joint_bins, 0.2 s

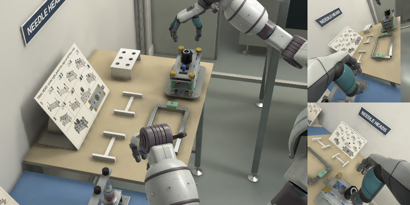R joints 48 50 -8 91 63 -85 -14, 726 -494 291, 2 0 -100, 92 39 2, 76, tips 21 10 153, 34 106 155, 9 106 154. L joints 39 47 -25 124 54 -82 13, 588 203 204, 0 0 -100, -84 54 0, 38, tips 21 -29 153, 34 -87 154, 9 -87 154. Torso joints 553. Base. Camera 72 1123 1349, 35 -68 -64, -90 -44 -3

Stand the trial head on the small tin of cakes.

done
